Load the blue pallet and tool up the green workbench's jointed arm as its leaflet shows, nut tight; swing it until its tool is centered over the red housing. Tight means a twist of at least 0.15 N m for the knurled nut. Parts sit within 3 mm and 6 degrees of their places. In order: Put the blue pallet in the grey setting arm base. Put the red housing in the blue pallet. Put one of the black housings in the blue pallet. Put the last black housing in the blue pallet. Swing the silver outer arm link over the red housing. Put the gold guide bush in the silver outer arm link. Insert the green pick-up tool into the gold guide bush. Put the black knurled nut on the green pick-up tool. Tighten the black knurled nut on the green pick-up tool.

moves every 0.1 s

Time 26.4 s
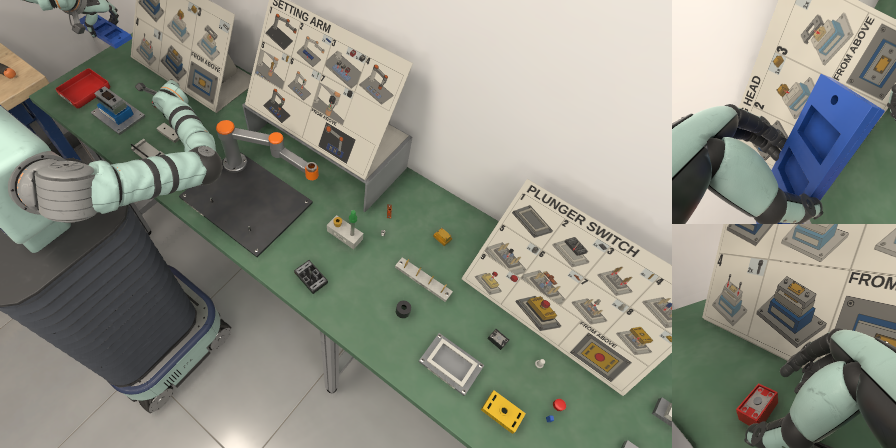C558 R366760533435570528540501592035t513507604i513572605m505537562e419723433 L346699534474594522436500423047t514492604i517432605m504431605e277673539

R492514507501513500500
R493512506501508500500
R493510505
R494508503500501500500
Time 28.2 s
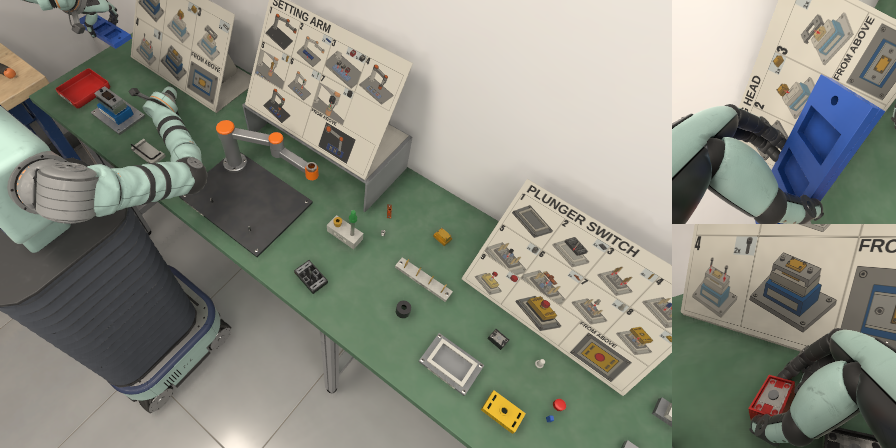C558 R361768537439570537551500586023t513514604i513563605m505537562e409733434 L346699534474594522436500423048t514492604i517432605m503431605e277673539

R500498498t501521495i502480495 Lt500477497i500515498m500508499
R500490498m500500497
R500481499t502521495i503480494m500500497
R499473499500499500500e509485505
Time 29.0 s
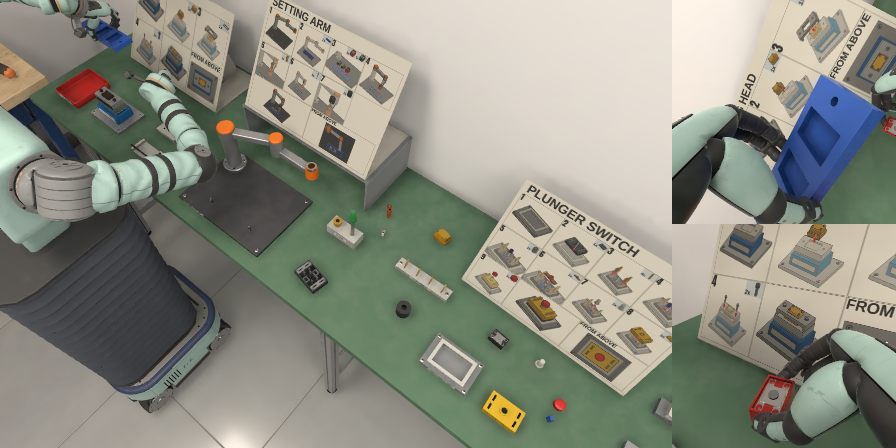C558 R364748534436570533545500589020t513516604i513561605m505537556e419721434 L346704534474594522436500423048t513493605i517432605m503431606e277675539

R526465466500491501500 L500539498
R529468463500491500500 L501544498
R529469462500492500500m500501498 L500545498
R529469462500492501500 L499540498
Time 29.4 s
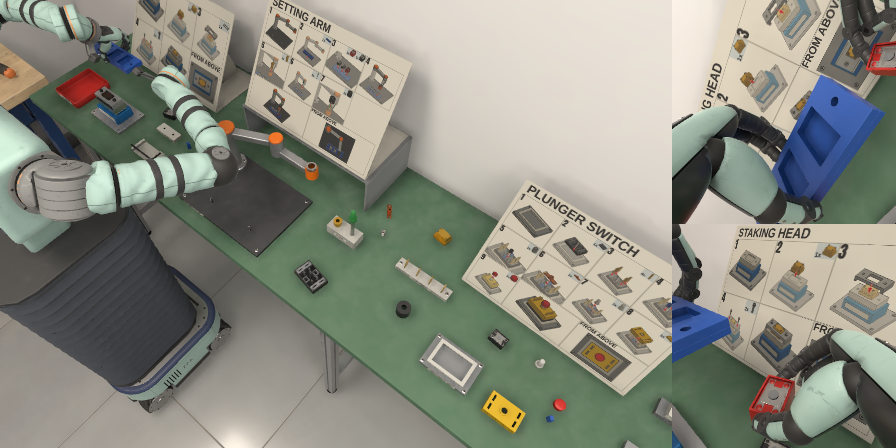C558 R376734519433570525535499594020t513516604i513561605m505537554e434710421 L346723534474594522436500423048t513493605i517432605m503431606e276688539

R528469462500491501500 L499533498e500532496
R528470463499491500500 L499524498
R528470464499492500500 L500515498
R524473468500493501500 L500507498
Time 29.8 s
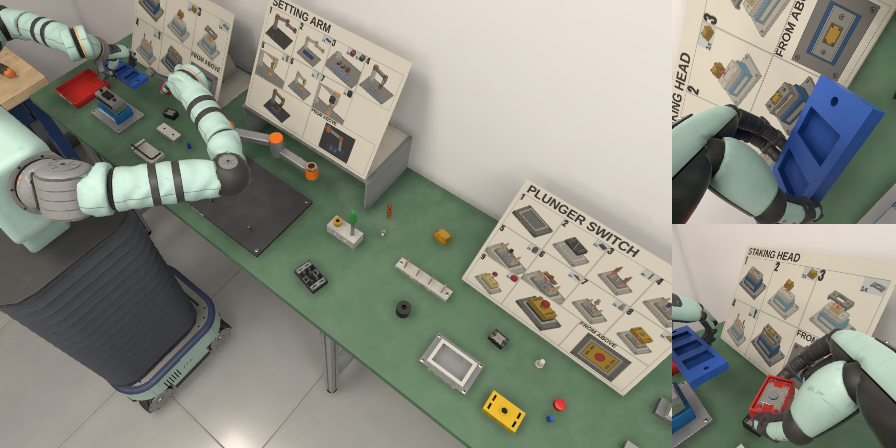C558 R388722503431570517524500597020t513516604i513561605m505538553e444697405 L346735534474594522436500423048t513493605i517432605m503431606e275699538

R520478473500494501500
R515483480499495500500
R510488487
R505493493500498500500
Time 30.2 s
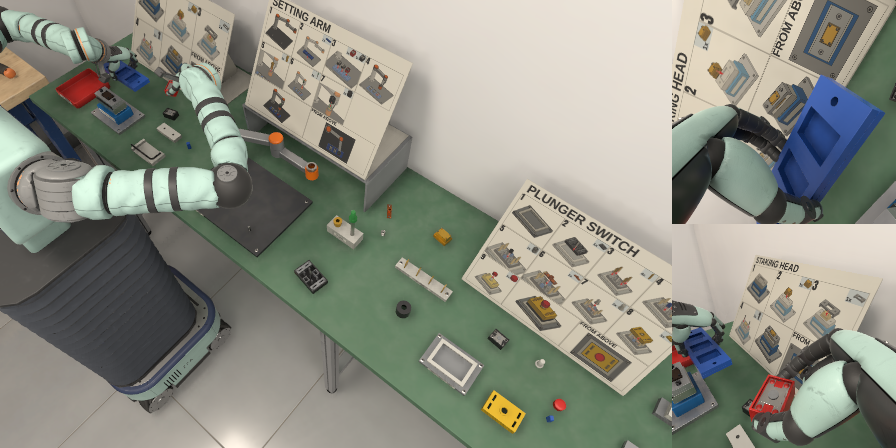C558 R395715494430570512517500598020t513516604i513561605m505538553e446692395 L346736533474594522436500423048t513493605i517432605m503431606e275699538

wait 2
L499498499
hold
R498499499 L499498499
L498498500
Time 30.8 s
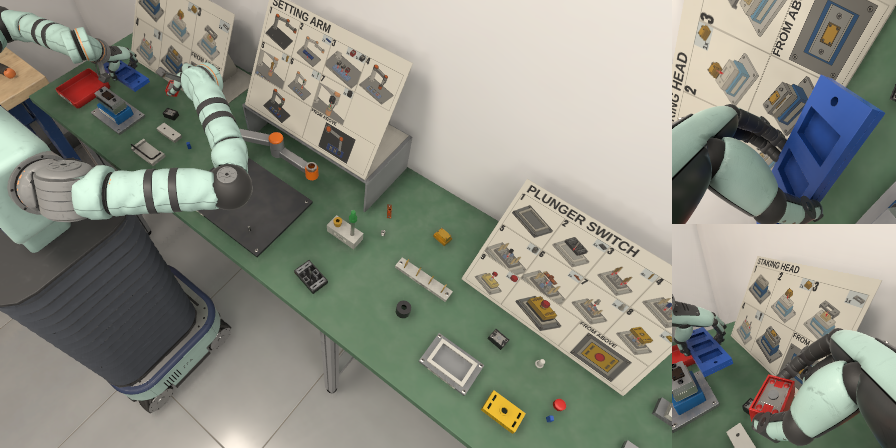C558 R395714493429570512516500599020t513516604i513561605m505538553e446692395 L346736533474594522436500423048t513493605i517432605m503431606e275699538

hold
hold
R499499499
hold
B500499500
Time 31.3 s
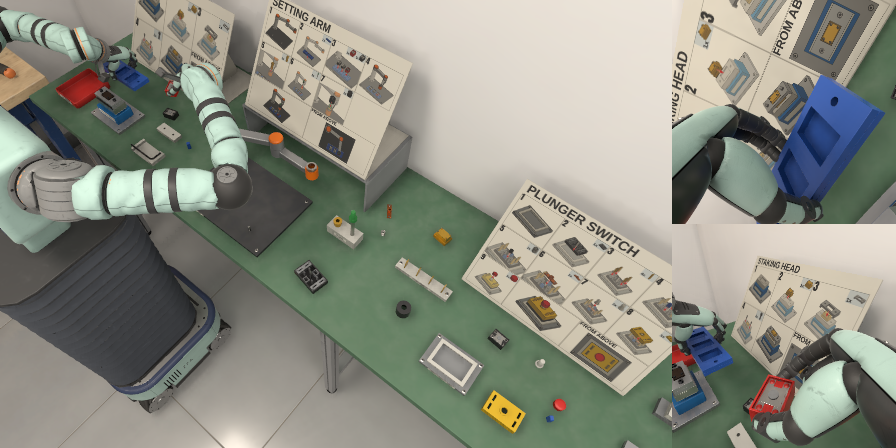C558 R395714493429570512516500599020t513516604i513561605m505538553e446692395 L346736534474594522436500423048t513493605i517432605m503431606e275699538

B498494500
B496486500
Rt503521495 B495477500
B493469500
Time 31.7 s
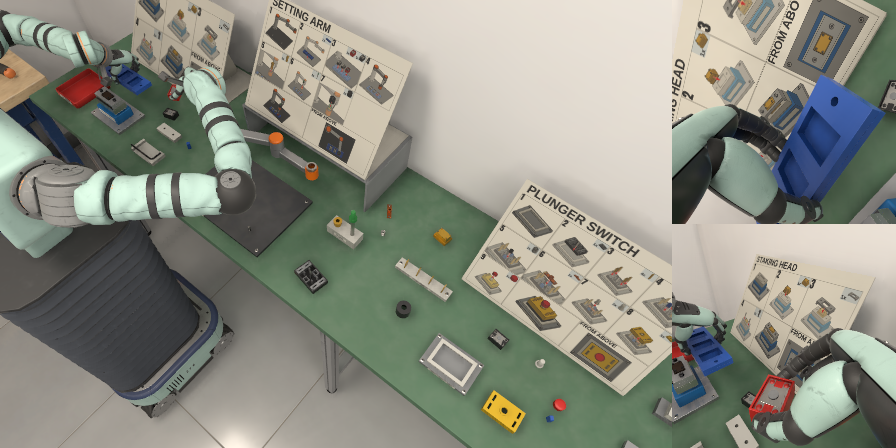C558 R399714488430570511516500599020t513516604i513561605m505538553e449692390 L350736528475594521436500423048t513493605i517432605m503431606e278699533

R504499495 B490461500
B488454500
B487448499
B487443499
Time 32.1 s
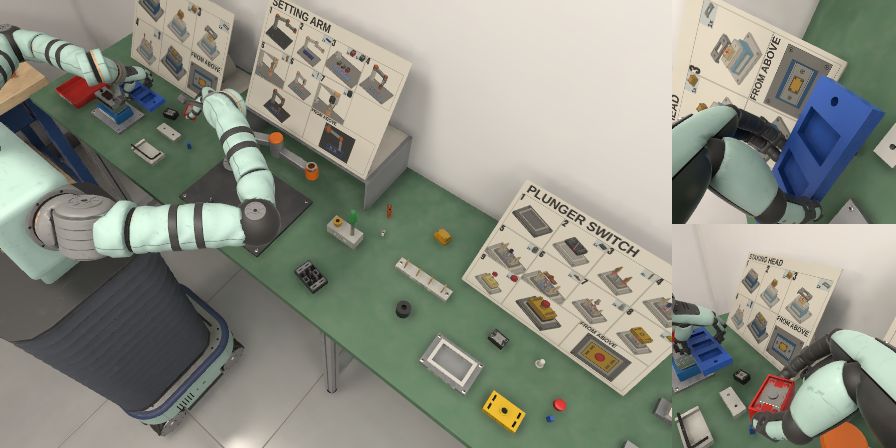C558 R412714470429570512516500599020t514516604i513561605m505538553e461692374 L363736510474594522436500423048t513493605i517432605m503431606e291699517

B486439500
B484436500
B483434499
B483433499
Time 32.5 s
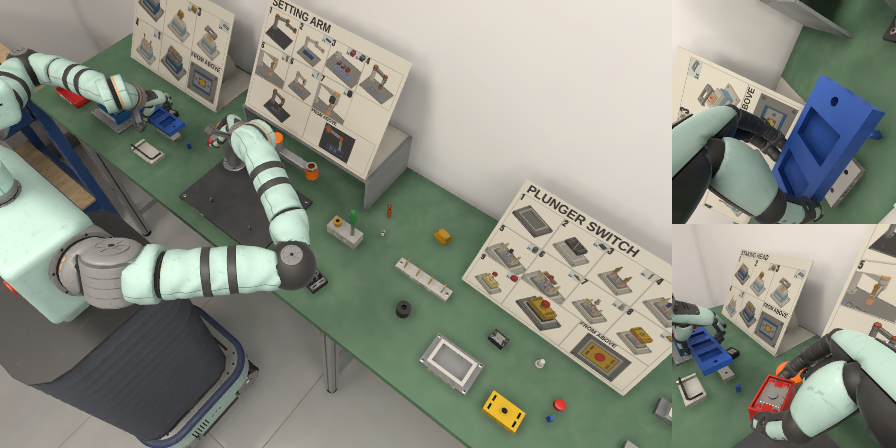C558 R430714446429570512516500599020t514516604i513561605m505538553e478692351 L381736487474594522436500423048t513493605i517432605m503431606e308699494

B484433500
B484434500
B484436499
B485440499
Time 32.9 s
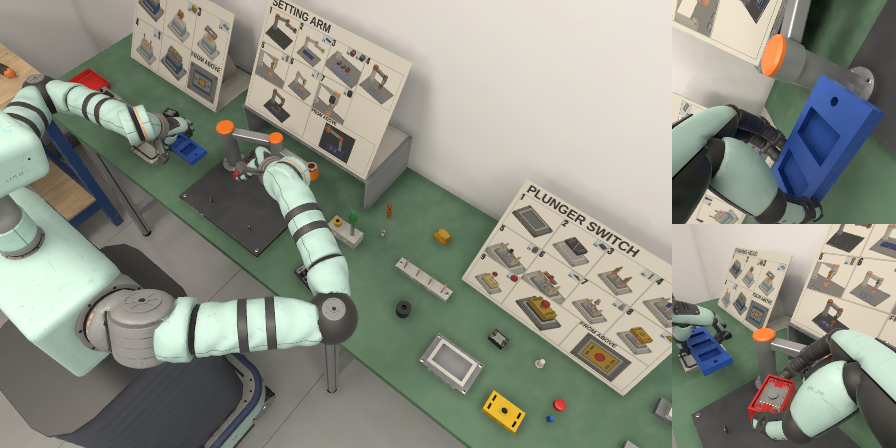C558 R448714422429570512517500599020t514516604i513561605m505538553e496692327 L399736463474594522436500423048t513493605i517432605m503431606e326699470

B487445500
B488450500
B489457500
B491464500
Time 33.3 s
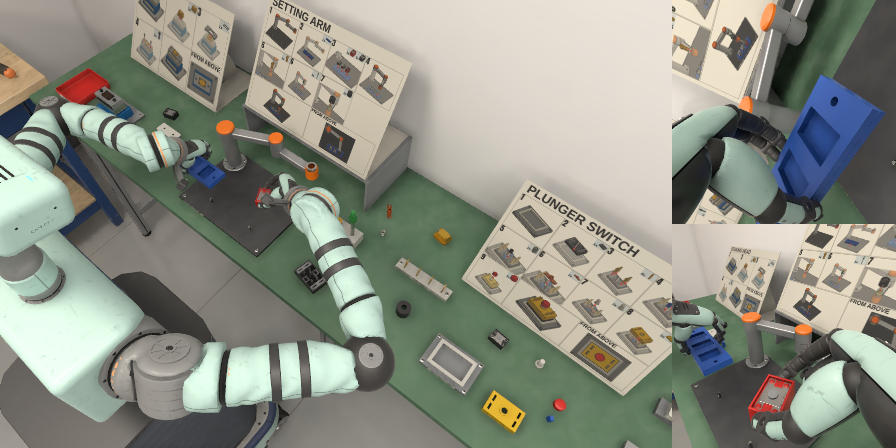C558 R461714404429570512517500599020t514516604i513561605m505538553e510692308 L412735445474594522436500423048t513493605i517432605m503431606e339699452

B493471500
B495479500
B497488500
hold
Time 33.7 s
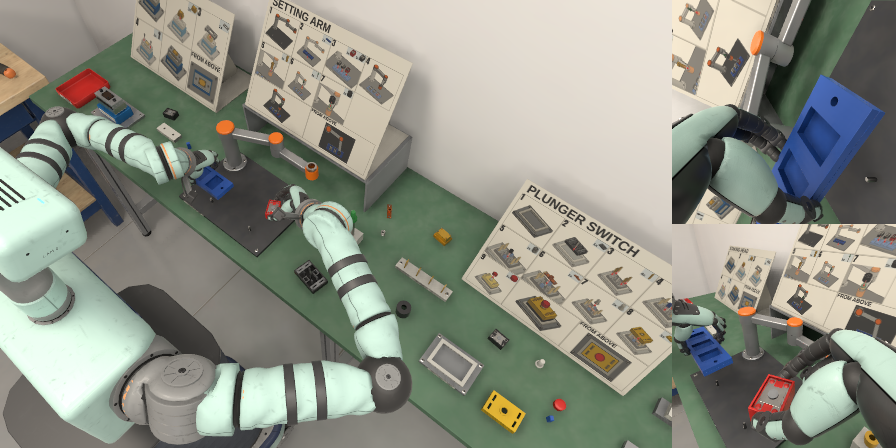C558 R466714398429570512517500599020t514516604i513561605m505538553e516692301 L417735438474594522436500423048t513493605i517432605m503431606e345699444

hold
hold
hold
hold
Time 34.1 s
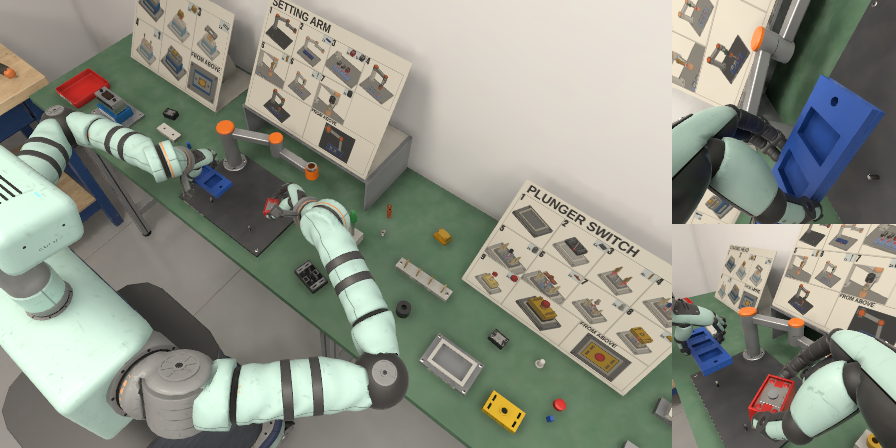C558 R465714399429570512517500599020t514516604i513561605m505538553e516692300 L416736439474594522436500423048t513493605i517432605m503431606e345699444

L506503493
L511510490
L516518487
L519522484
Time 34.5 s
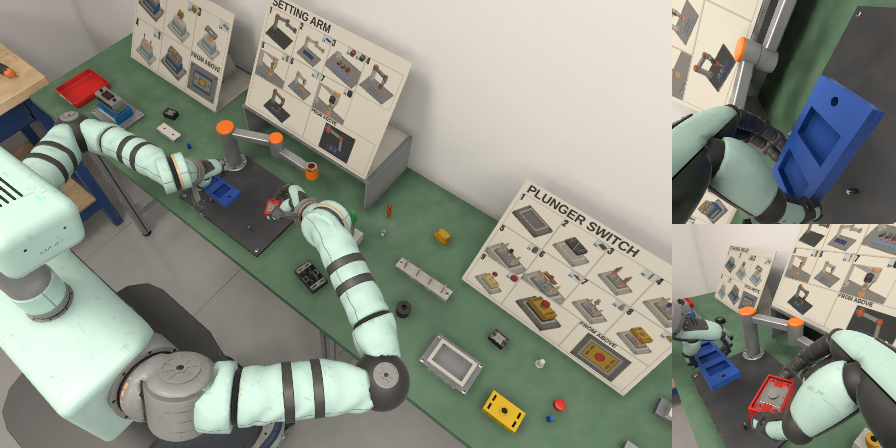C558 R466714398429570512517500599020t514516604i513561605m505538553e516692300 L422742435474594522436500423048t513493605i517432605m503431606e351703443

L521524482
L520524483
L513524488
L505522494500499500500
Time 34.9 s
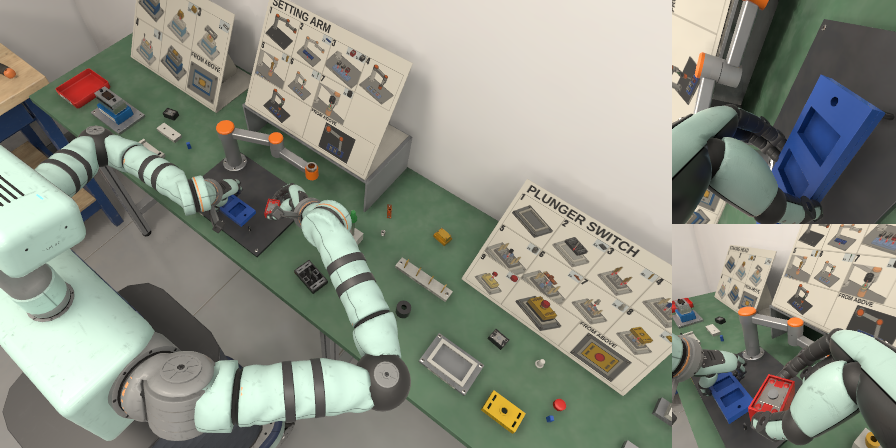C558 R466714398429570512517500599020t514516604i513561605m505538553e516692300 L429753429474594522436500423048t513493605i517432605m503431606e361711440

L500517497
L499511499500500499500
L499504500
hold
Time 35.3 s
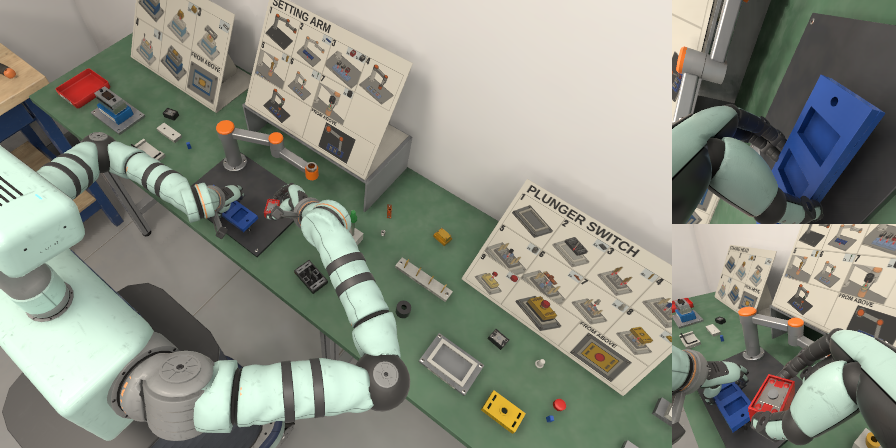C558 R466714398429570512517500599020t514516604i513561605m505538553e516692300 L430758429474594522437500423048t513493605i517432605m503431606e361715438

L499499499
hold
hold
L498501500
L498504501500501501500
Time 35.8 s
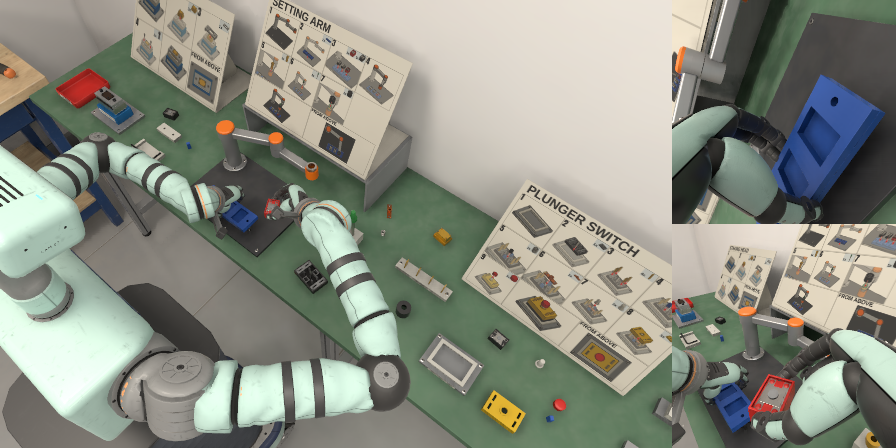C558 R466714398429570512517500599020t514516604i513561605m505538553e516692300 L430759429474594522437500423048t513493605i517432605m503431606e360715438

L498505501
L498504500501500501500
L498501500
hold
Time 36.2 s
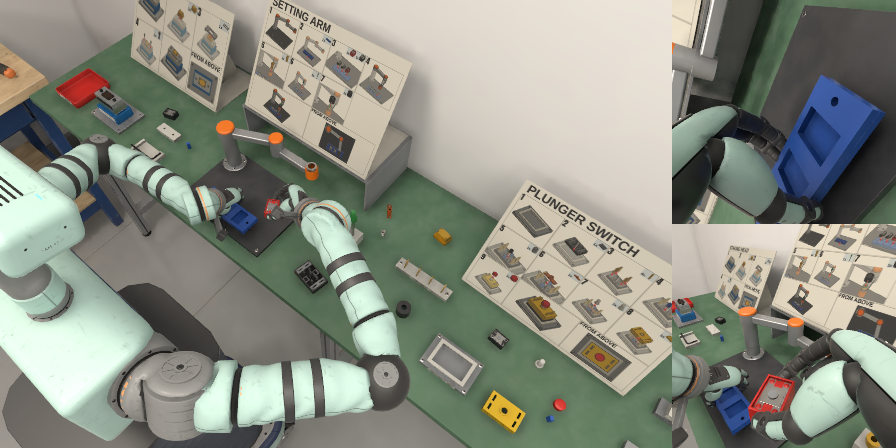C558 R466714398429570512517500599020t514516604i513561605m505538553e516692300 L429761430472593523436500423048t513493605i517432605m503431606e360716438

hold
L500500499
L501501498500501500500
L501501498
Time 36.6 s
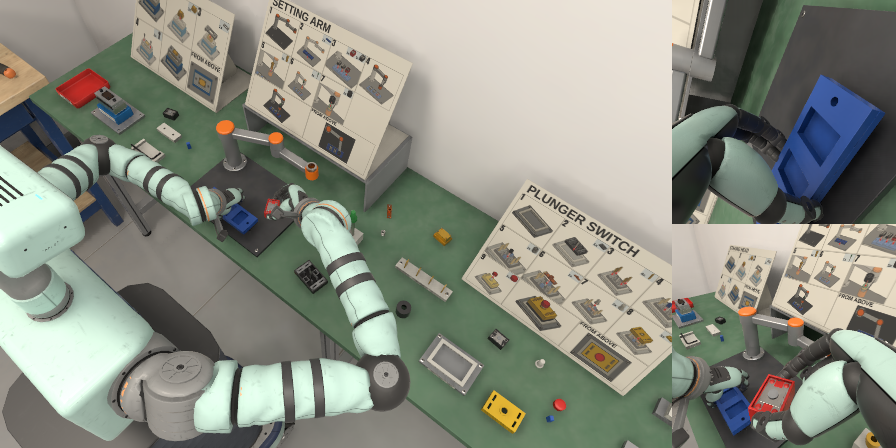C558 R466714398429570512517500599020t514516604i513561605m505538553e516692300 L429762430473593523436500423048t513493605i517432605m503431606e360717437

L500501499
L499501499
L499501499
L499502500
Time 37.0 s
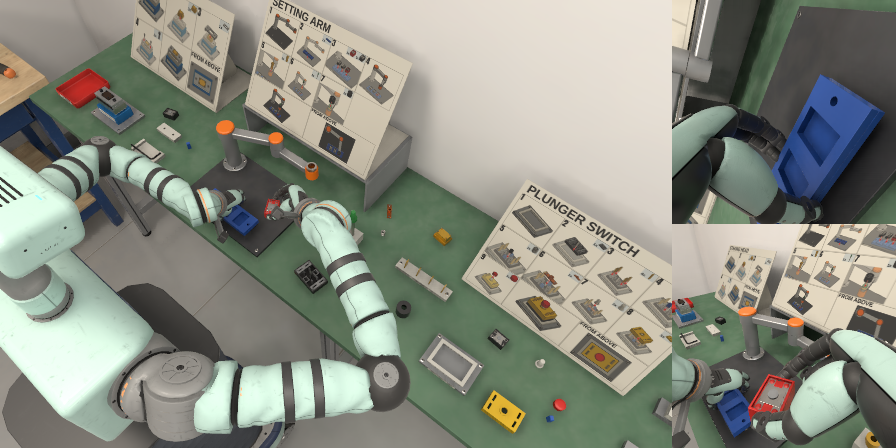C558 R466714398429570512517500599020t514516604i513561605m505538553e516692300 L430763429472593523436500423048t513493605i517432605m503432606e360717437

L499503500
hold
hold
hold
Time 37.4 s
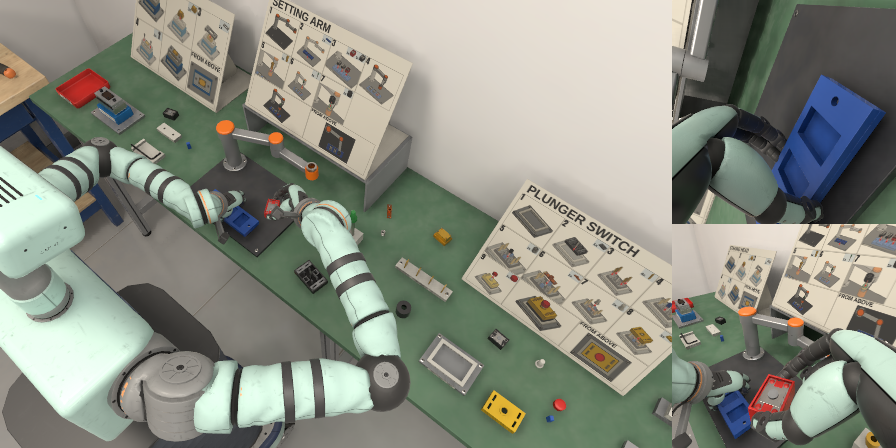C558 R466714398429570512517500599020t514516604i513561605m505538553e516692300 L430764430473593523436500423048t513493605i517432605m503432606e360718437

L499501499
L499503499
L499504499
L499503500
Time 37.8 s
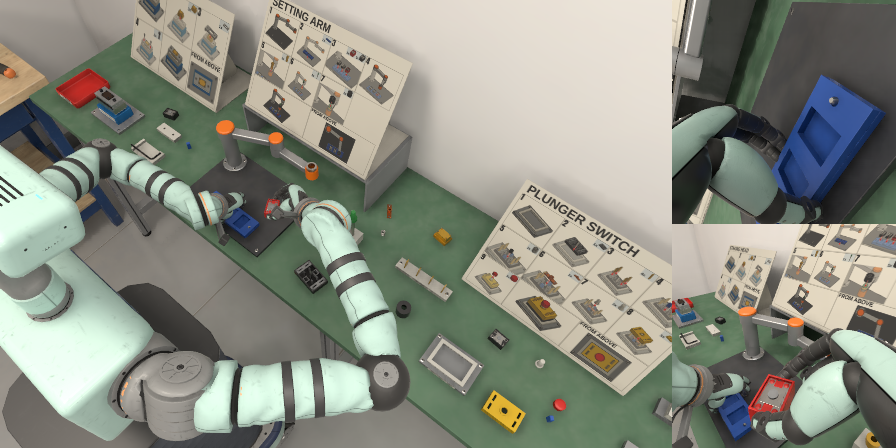C558 R466714398429570512517500599020t514516604i513561605m505538553e516692300 L430766430473593523436500423048t513493605i517432605m503432606e360719436

L499501500
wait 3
Lt501488499i500507499m501504499
Lt500499500i500500501m500501500
Lt500501500i500499500m500499500
Lt500501500i500498500m500498500
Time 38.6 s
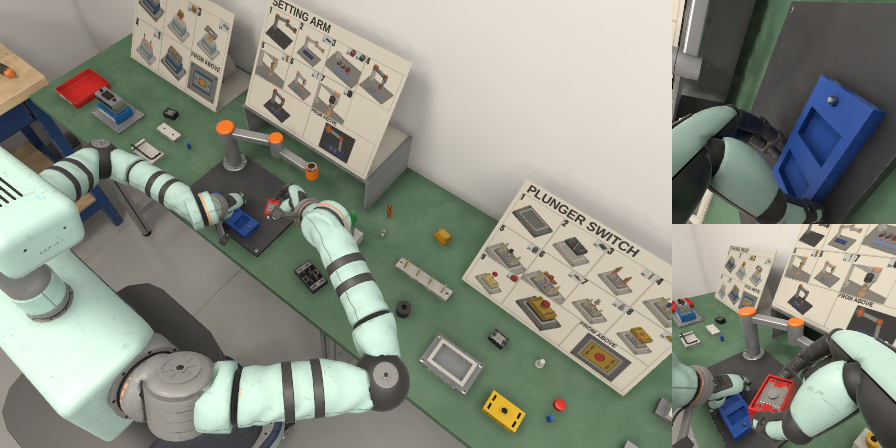C558 R466714398429570512517500599020t514516604i513561605m505538553e516692300 L430766430473593523436500423052t513496605i517431605m503430606e360719436

Lt500501500i500497500m500497500
R498500500 L499498499t500502500i500497500m500497500
R493506504500503500500 L501490498t500508500i500489500m500491500
R487514509500506500500 L503480496t500507500i501490500
R481522514500509500500 L503473496500497497500t500503500i501493500
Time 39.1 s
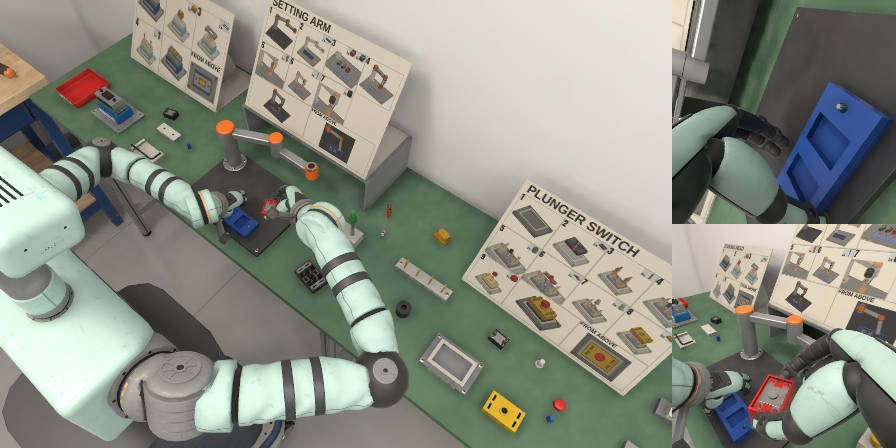C558 R463718401430570515521500598020t514516604i513561605m505538553e515693302 L430762429473593523436500423066t513502605i517422605m503423606e361718437

R476529517500511499500 L502468497501494494500
R473532519500513499500 L497464503502488489500
R471534521501514500500e483545527 L490463511502483484500i500501500
R470535522501514500500e476553526 L480473524502482482500
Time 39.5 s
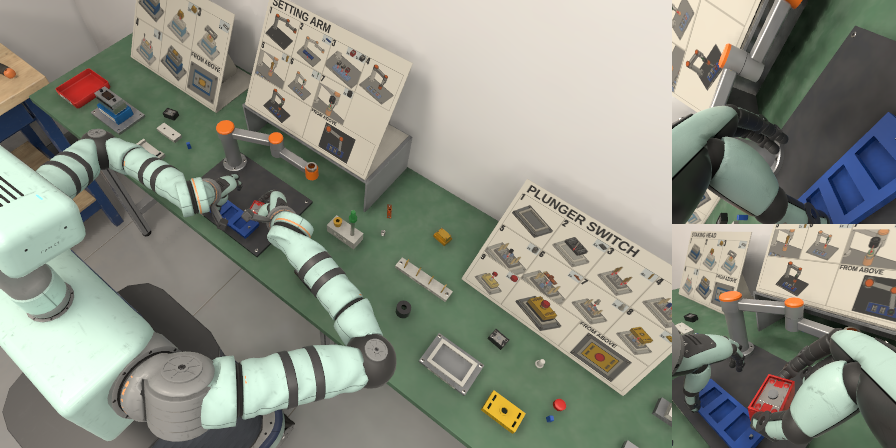C558 R452732410434570527538500593020t514516604i513561605m505538553e511706313 L430748431485597521450511414068t513501605i518420605m503421606e360712439

R471535522501514500500 L471486536502482482500
R471534521500514499500 L467492542503482483500
R473533519500514499500 L466494543503482483500
R481531513501512500500 L467494542503482483500
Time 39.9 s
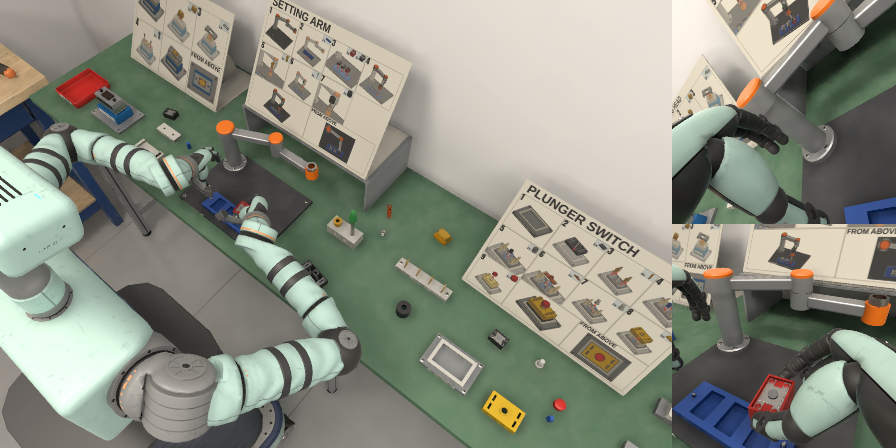C558 R441748420440570540555500583020t514516604i513561605m505538553e497726323 L417744448506597522480523405067t513501605i518421605m503421606e339709440

R489529506501510500500 L468493541503482483500
R496523501500507499500e485518500 L468493540503482483500e462486494
R499515499 L468493540503482483500e466485493
R501507499 L469494541503482483500e471488492
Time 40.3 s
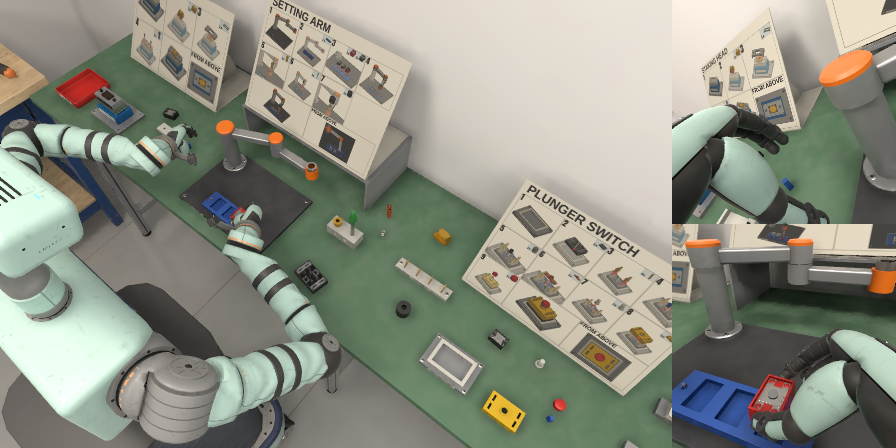C558 R438758422445570545563500577020t514516604i513561605m505538553e490735323 L404741467524593530514527405067t513501605i518421605m503421606e322703438

L469494541503482482500e475489491
L468494541503482482500e479491491
Rt501521495i502481495 L468493540503482483500e485492493
L469494540503482483500e488500493
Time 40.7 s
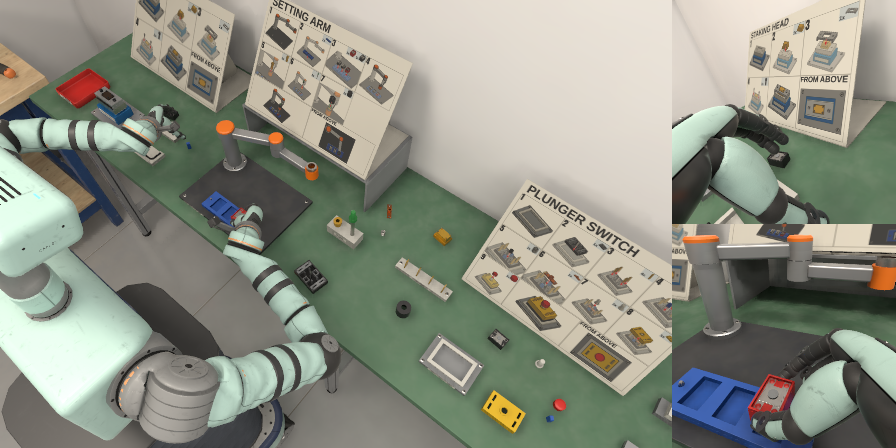C558 R438759422445570545563500577020t514516604i513561605m505538553e490735323 L390739487538583541546522414067t513501605i518421605m503421606e312699434

L470494540503482483500e490515491
L470494539503482483500e495525491
L471495537503483484500e499530491
L475495531502485487500e504530493
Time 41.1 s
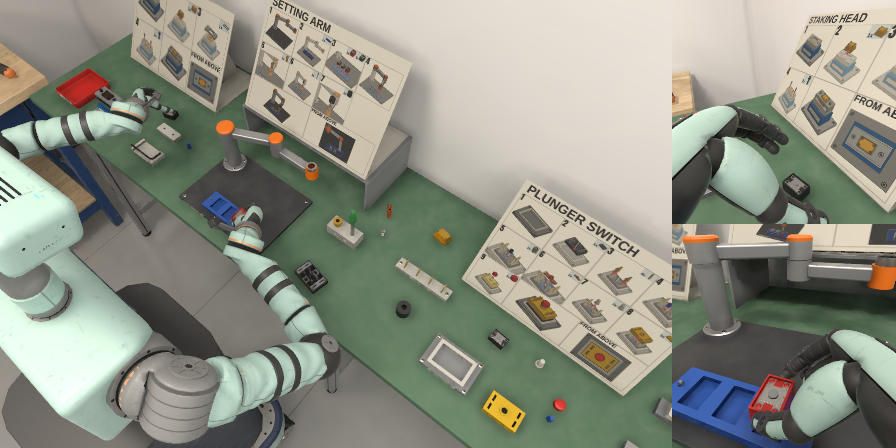C558 R438759422445570545563500577020t514517604i514561605m505538553e490735323 L377736505545570555571509430067t513501605i518421605m503421606e309707430

L480496525502488489500e507528494
L486497517502491492500e508522496
L491498510502493495500e507514498
L496499504e506508500
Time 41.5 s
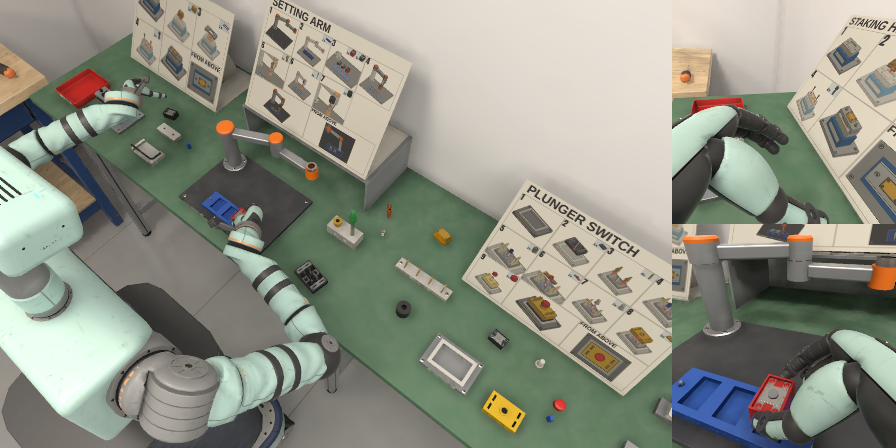C558 R438759422445570545563500577020t514517604i514561605m505538553e490735323 L370735514546563562581500441067t513501605i518421605m503421606e311715428

hold
L501498498500500500500
hold
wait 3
L501498498
